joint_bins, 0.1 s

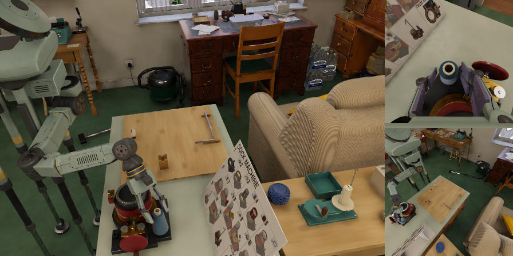R joints 108 82 -77 101 -124 80 50, 562 -569 112, 30 -52 -80, -87 -50 0, 54. Torso joints 610. Base. Camera 617 -1242 942, 10 80 -59, 98 -17 -5

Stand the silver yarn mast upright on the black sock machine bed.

127 132 133 126 133 131 127 115 128 128 128 128
